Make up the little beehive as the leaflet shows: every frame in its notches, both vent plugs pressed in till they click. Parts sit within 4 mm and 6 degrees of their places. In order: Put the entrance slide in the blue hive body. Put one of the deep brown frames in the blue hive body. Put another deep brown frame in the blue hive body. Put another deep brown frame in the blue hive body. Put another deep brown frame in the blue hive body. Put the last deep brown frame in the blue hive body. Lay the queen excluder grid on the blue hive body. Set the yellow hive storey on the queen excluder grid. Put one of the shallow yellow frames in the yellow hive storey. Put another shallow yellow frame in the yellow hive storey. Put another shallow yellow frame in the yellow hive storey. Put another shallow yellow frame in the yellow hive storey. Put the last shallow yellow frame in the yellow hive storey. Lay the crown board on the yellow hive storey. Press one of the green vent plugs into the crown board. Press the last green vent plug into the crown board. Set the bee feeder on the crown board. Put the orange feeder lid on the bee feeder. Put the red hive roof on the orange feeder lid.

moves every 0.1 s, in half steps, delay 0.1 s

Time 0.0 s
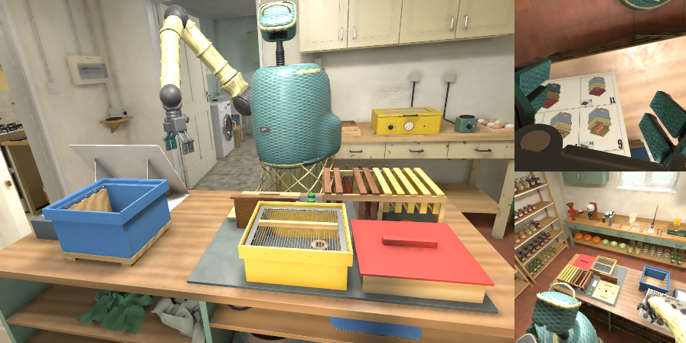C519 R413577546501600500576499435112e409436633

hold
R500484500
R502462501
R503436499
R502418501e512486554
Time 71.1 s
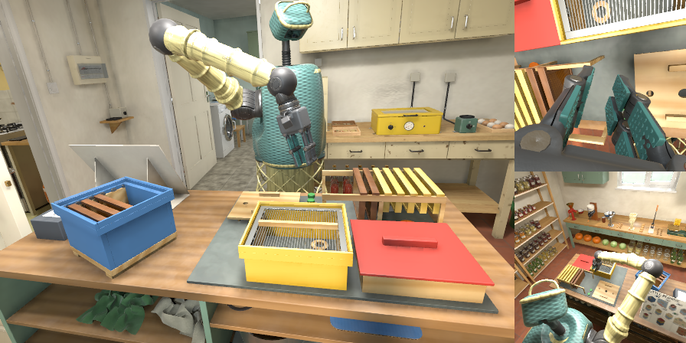C519 R540565458527595488421529553027e429469521

R613504505493468497500e568520451
R614510503494468495500
R607516504495470496500
R590526503495476497500
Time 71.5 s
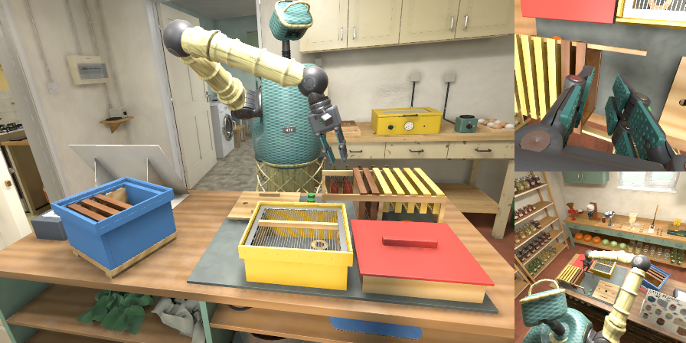C519 R564567459532594491411533532027e444473511

R568534501495482497500
R539536501496488498500
R515532501499494497500e510524485
R504518500e500516491
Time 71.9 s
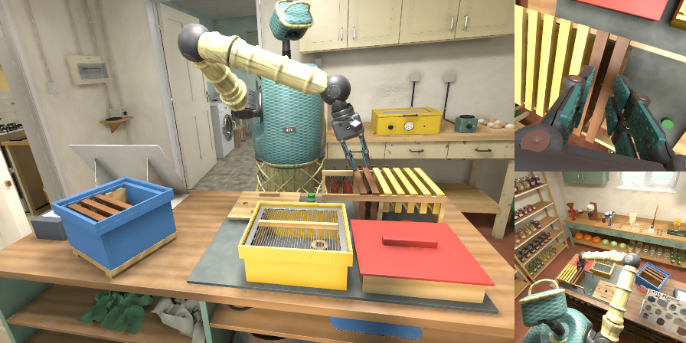C519 R576574460534594493408534520027e452478506

Re499506497
hold
hold
hold
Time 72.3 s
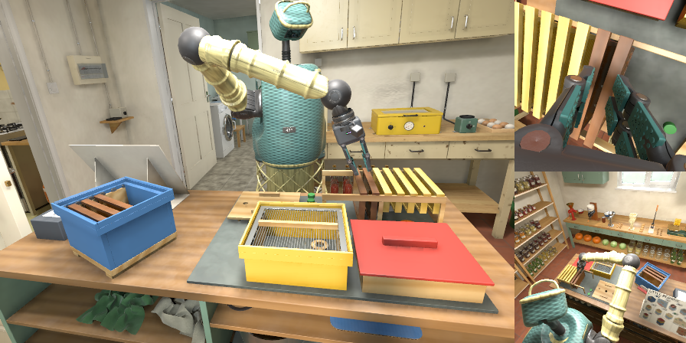C519 R577575460535594493409535520027e452479505

hold
R498500499
R498502499
hold
hold
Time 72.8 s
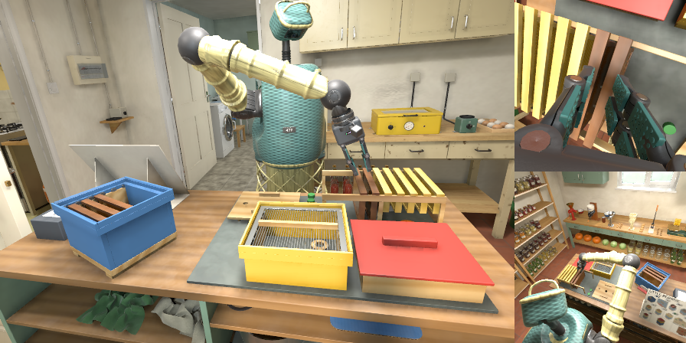C519 R576575459535594493409535520027e452479505

hold
R499518502
R499538502499500502500
R500548500
R502542501e506520487
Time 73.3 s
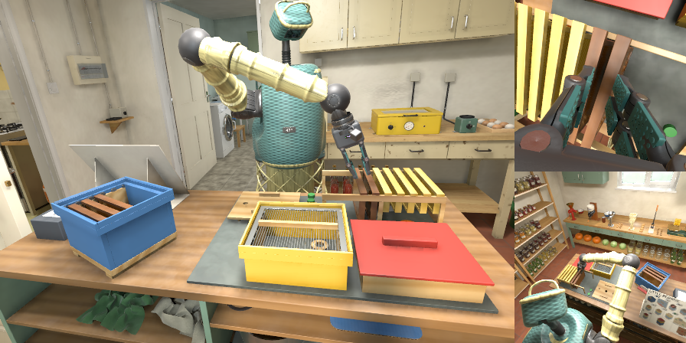C519 R576581459534594493408535520027e453480504

R501528503e503518490
R497520501e503510495
R500514500
R502512501
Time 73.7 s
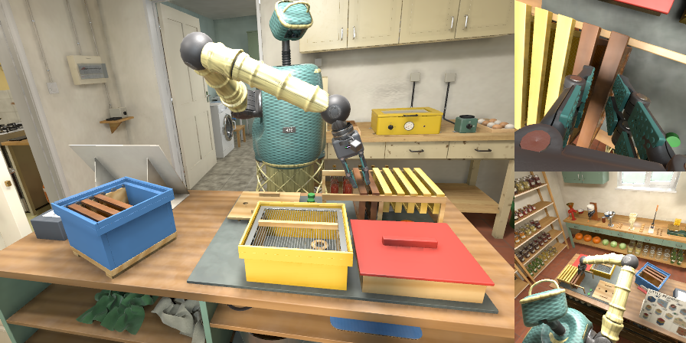C519 R576587460534594493408535520027e454483502

R499508502
R496502500501500503500
R496498500502500505500
R497498501
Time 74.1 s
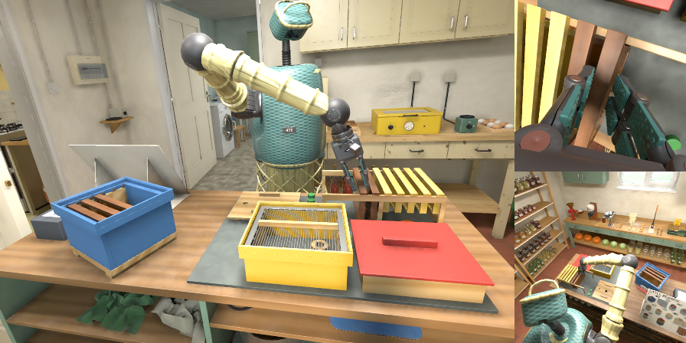C519 R576588460533594493408534520027e455483502

R499500502502500505500
R499500502502500510496
R502498501502500514500
R503498499503500521500
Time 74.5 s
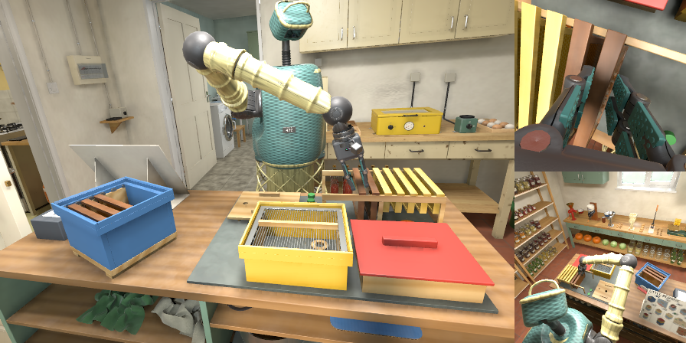C519 R575588460528596494406528520023e458481502

R505498498506500525500
R505498498507500528500
R504496500506500525500
R504496500503500521500
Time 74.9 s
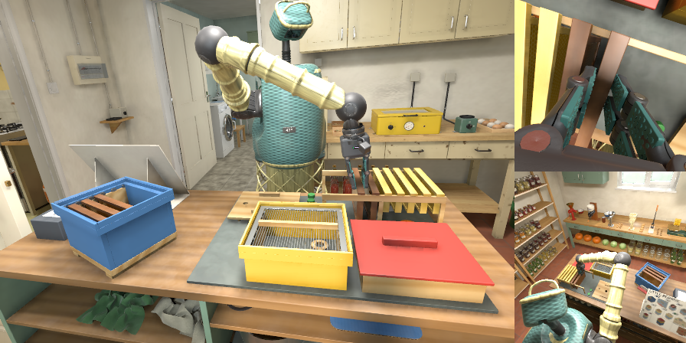C519 R576588459510599498403510521023e471478502

R507498499502500514500
R509500500501500507500
R505500498500500504500
hold
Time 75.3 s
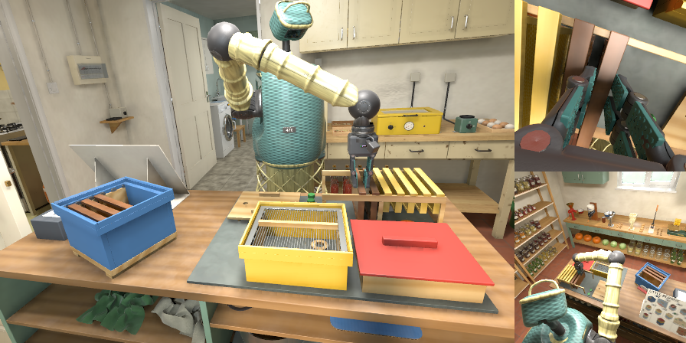C519 R577587459501600500402501521023e477477502

R500498500500500500500
R499500502500500500487
hold
hold
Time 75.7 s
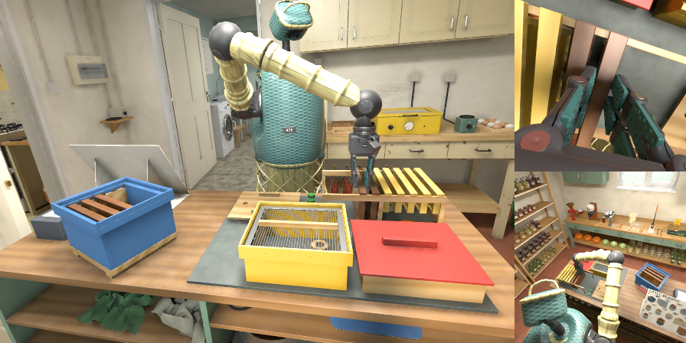C519 R577587459500600500402500521020e478477502

hold
hold
hold
R500478500e490496502
R500454500
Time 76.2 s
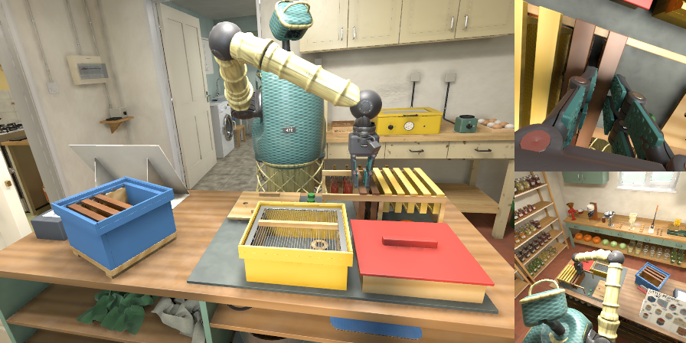C519 R577586459500600500402500521019e477477502

R500422500
R502402501
R502390501e485460526
R500396500
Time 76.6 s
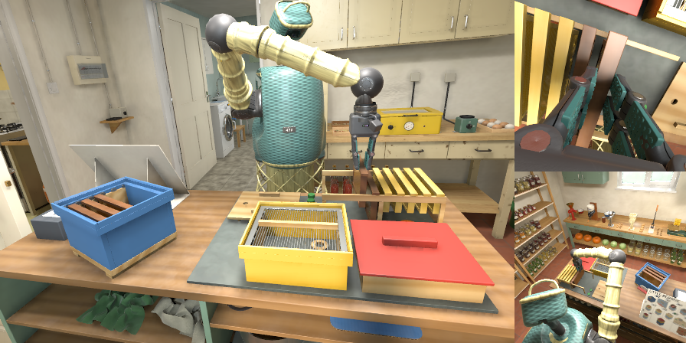C519 R577567459500600499402500521019e474469507

R489410499501504498500
R473422500501508498500
R442440501500518500500
R413454501502526501500e429472533
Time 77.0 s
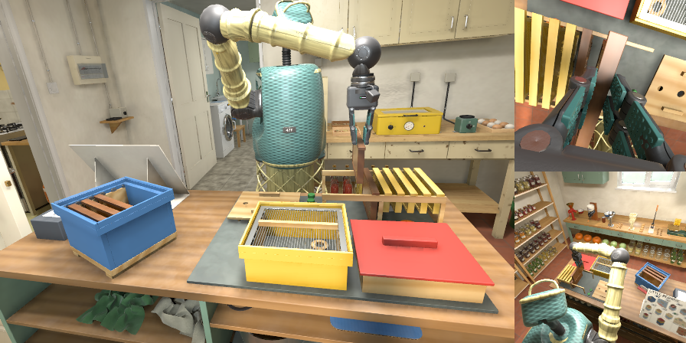C519 R571550459501600499404501528019e467461514

R395468501502530501500e416480533
R388480497502532501500
R387488499502534501500
R389490500500534500500
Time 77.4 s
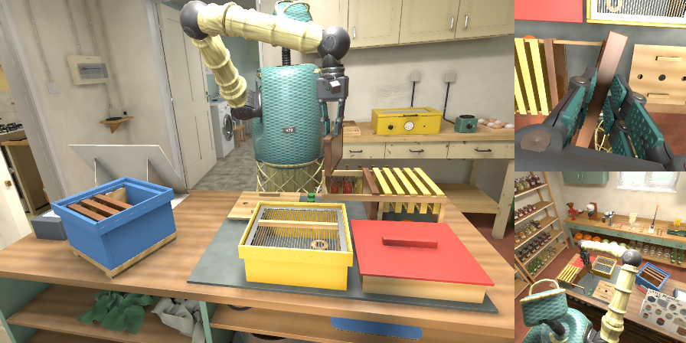C519 R548545459501600500413501549019e449456522

R385492498500534500500e419488543
R385492498502534501500e422494543
R385494498502532501500e428496543
R385492498501532503500e428496548
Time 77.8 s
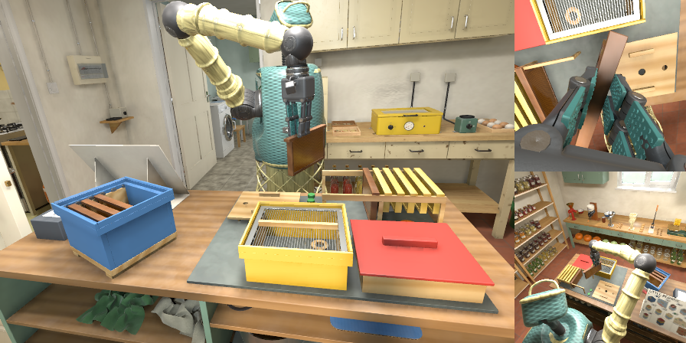C519 R523544458501600500428501569019e432454532

R387492499501534503500
R387492499502534501500
R388492497500534500500
R388492497499534502500e437506548
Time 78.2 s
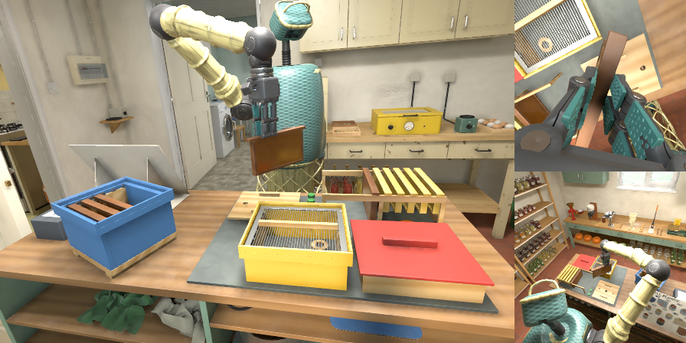C519 R499542458501600500447501585019e418454542

R388492497501532503500
R388492497502532501500
R388492497500534500500
R387492499499534502500e449510547
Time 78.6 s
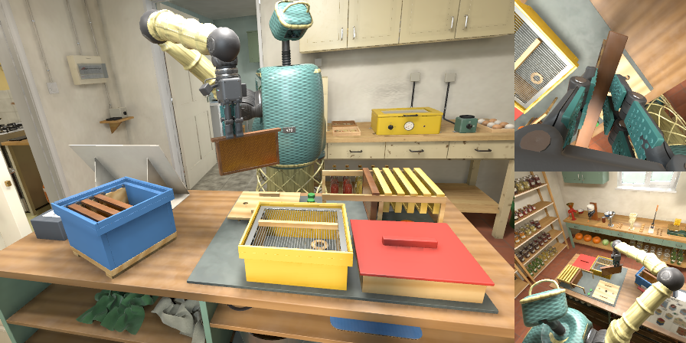C519 R475541457501600500470500595019e405456553

R387492499499534502500e452514544
R386492497502534501500e458514542
R388492497502532501500e461512539
R388492497499532502500e464512538
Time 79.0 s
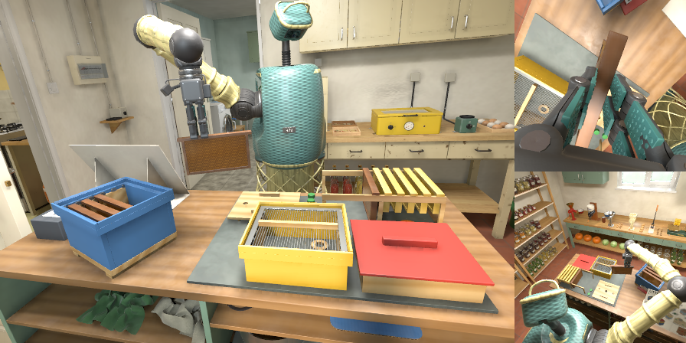C519 R450539457501600500495500600019e395459562

R388492497499534502500e467512537
R388490497501534503500e469514532
R388490497501534503500
R388492497499534502500
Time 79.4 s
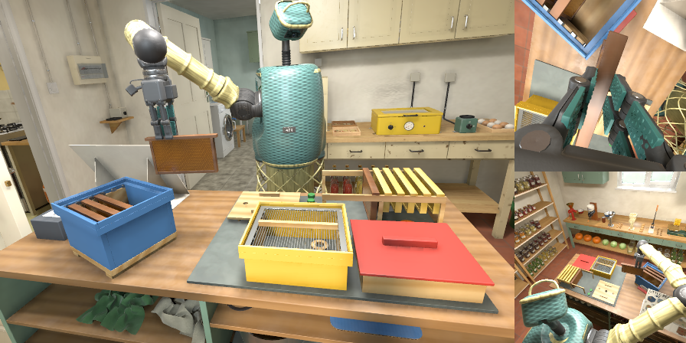C519 R426538456501600500520500598019e388462569

R387492499499532502500
R387494499499532502500e476520522
R390500498499532502500e477522516
R394510498502532501500e481520511
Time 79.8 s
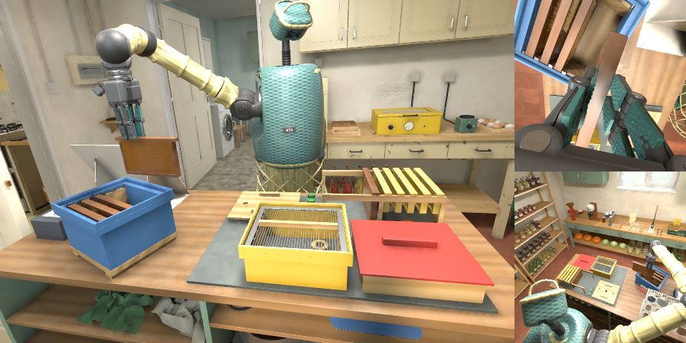C519 R402537456501600500543500590019e383466575

R412518498500528500500e484518506
R434528499499520502500e486518502
R461530499499512502500
R482528500499506502500
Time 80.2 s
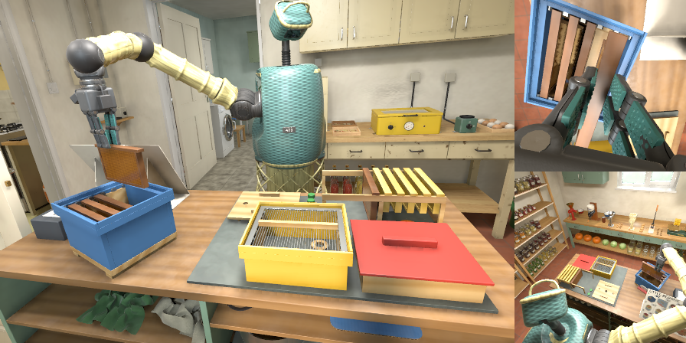C519 R386543456501600500557499582019e380470575

R496514500
R502502501
hold
R503498499
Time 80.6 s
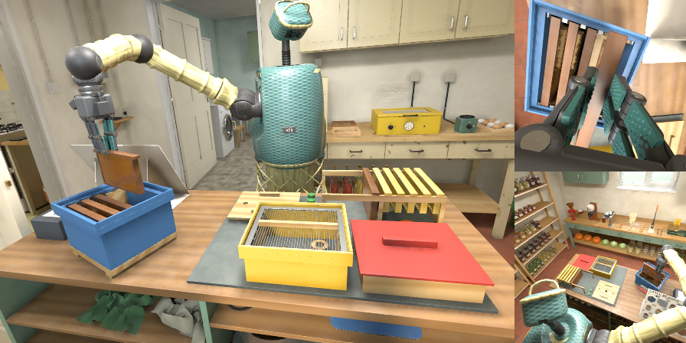C519 R386545456500600500557500582019e379471575

hold
hold
R504496500
R506496501
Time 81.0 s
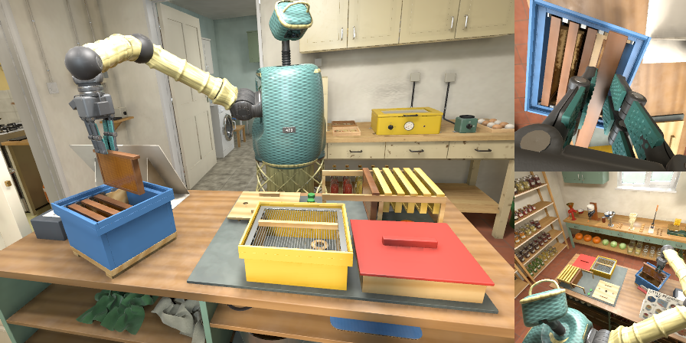C519 R386545456500600500557500582019e379470575

hold
hold
hold
R499510502
R498524504
